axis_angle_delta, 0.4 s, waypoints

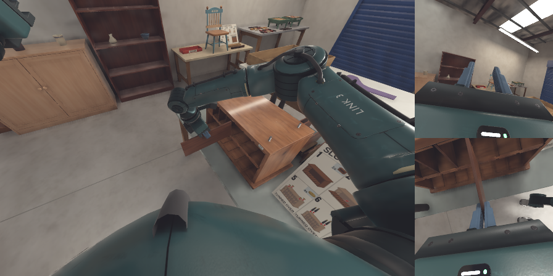R 511 -87 227, 12 -42 -90, -96 -29 0, 5. L 521 260 667, 89 -9 45, -10 -100 0, 42. Base. Head -11 47. Camera 108 -15 648, 67 -13 -73, -18 -98 0

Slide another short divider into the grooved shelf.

right position: 0.0 0.0 -1.3; rotation: 0.67 -0.66 0.34 0.2; gripper: 0.0
left position: 0.0 0.0 0.1; rotation: 0.02 -1.00 0.04 0.1
base: 0.0 0.0 0.0
